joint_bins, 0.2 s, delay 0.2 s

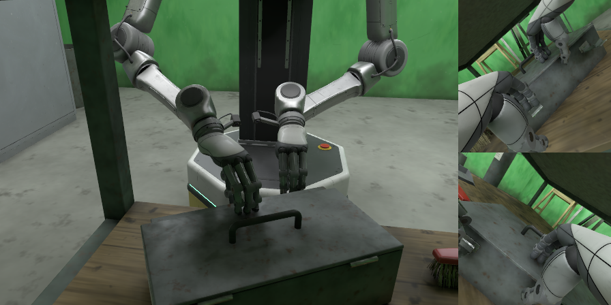R joints 21 25 -64 81 -26 -20 65, 568 0 125, 30 23 -92, 72 58 38, 53, tips 13 16 134, 24 85 135, 7 86 135, -11 86 131. L joints -6 16 -57 88 -59 -58 92, 430 78 91, 36 5 -93, -92 -12 -36, 52, tips 13 -16 134, 25 -84 135, 6 -85 133, -11 -86 131. Torso joints 487. Camera 1164 96 506, -89 -18 -41, -19 98 -1

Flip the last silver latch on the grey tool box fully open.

118 124 141 127 113 138 128 129 128 128 128 128 128 128 128 128 128 128 128 128 126 129 128 137 130 125 121 152 128 131 128 128 123 128 129 123 130 128 124 128 128
